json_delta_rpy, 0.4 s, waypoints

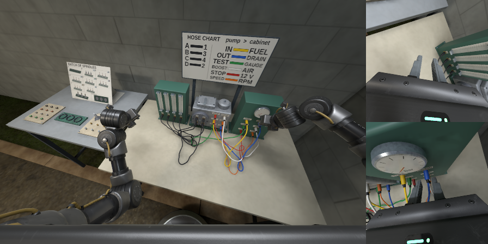R 586 -462 189, 54 -14 -83, -25 -97 0, 25. L 604 275 211, 67 1 -74, 46 -79 40, 25. Base. Head 0 48. Camera 130 -1 718, 67 0 -74, 0 -100 0

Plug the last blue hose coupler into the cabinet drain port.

{"right": {"position": {"x": -23.4, "y": 5.6, "z": 30.4}, "rotation": {"roll": 0.1, "pitch": 0.2, "yaw": 0.1}}, "left": {"position": {"x": -0.4, "y": 0.3, "z": 0.6}}, "base": {"forward": 0.1, "left": 0.0, "turn_left": 0.0}}
